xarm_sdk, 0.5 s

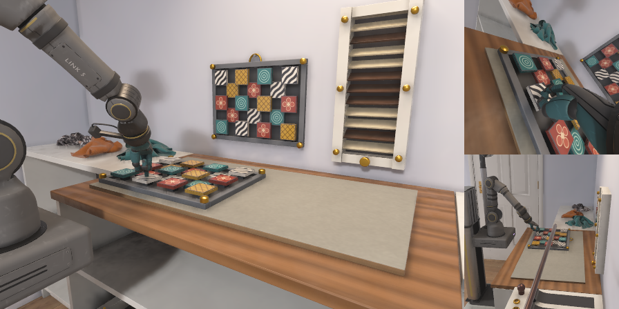R 372 -15 50, -7 -3 -100, 90 42 -7, 0, tips 28 66 79, 25 92 102, 5 34 54. Base. Camera -126 -616 270, 82 54 -21, 55 -84 -1
arm.set_servo_cartesian([371.6, -14.6, 49.6, -175.7, -0.3, 115.1])
arm.set_gripper_position(0)
arm.move_thumb(27.6, 66.0, 79.0)
arm.move_index(25.0, 91.9, 101.9)
arm.move_middle(4.6, 33.7, 54.1)
base.move(0.0, 0.0, 0.0)

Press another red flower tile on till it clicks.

arm.set_servo_cartesian([366.6, -97.8, 60.6, -173.9, 0.1, 105.3])
arm.move_thumb(27.7, 66.2, 79.4)
arm.move_index(23.7, 91.6, 102.0)
arm.move_middle(4.6, 33.3, 54.4)
base.move(0.3, 0.1, 0.0)
